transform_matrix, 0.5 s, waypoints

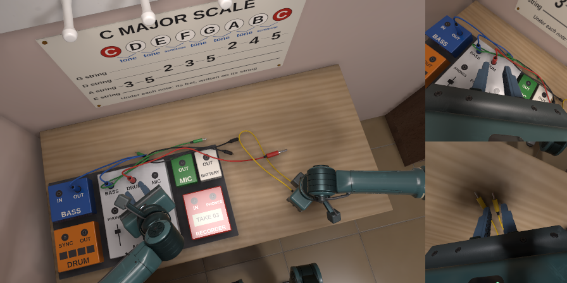R 421 -99 37, 0 1 -100, -54 84 1, 20. L 509 319 174, 64 31 -70, 44 -90 0, 28. Base. Camera 347 155 1039, 27 -5 -96, -23 -97 -1
right matrix: -0.838 -0.545 -0.004 0.421 -0.545 0.838 0.006 -0.099 0.001 0.007 -1.000 0.037; gripper: 0.020
left matrix: 0.629 0.445 0.637 0.509 0.315 -0.896 0.314 0.319 0.711 0.003 -0.704 0.174; gripper: 0.028
base: 0.000 0.000 0.000

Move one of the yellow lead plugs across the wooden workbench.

right matrix: -0.839 -0.545 -0.002 0.421 -0.545 0.839 0.007 -0.099 -0.002 0.007 -1.000 0.014
